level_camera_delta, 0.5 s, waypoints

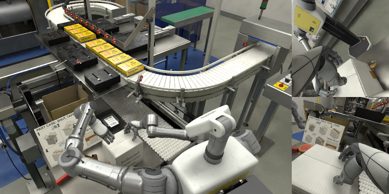R -97 1137 1013, -33 93 -19, -62 -6 78, 60, tips 12 12 134, 25 88 135, 7 89 135, -11 89 131. L -234 1050 907, 22 94 26, -76 0 65, 50, tips 13 -18 134, 25 -83 136, 6 -84 135, -11 -85 131. Base. Camera 1362, 1 62 78, 100 -1 0

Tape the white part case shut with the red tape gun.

R529506509499500500502t500498500i500499500m500500500r499502501 L499500500500500500501t500500500i500500500r500500500 B504528500
